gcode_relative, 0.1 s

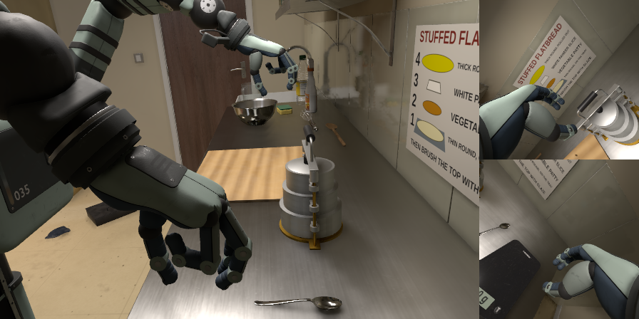R 474 -268 233, 0 0 -100, 100 0 0, 34, tips 12 16 105, 20 62 105, 6 63 105, -8 34 55. L 548 207 309, 18 1 -98, -98 0 -18, 40, tips 12 -12 104, 20 -65 105, 5 -65 105, -8 -34 55. Base. Camera 549 -501 418, -12 93 -35, 99 9 -9

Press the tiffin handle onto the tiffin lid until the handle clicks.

M2
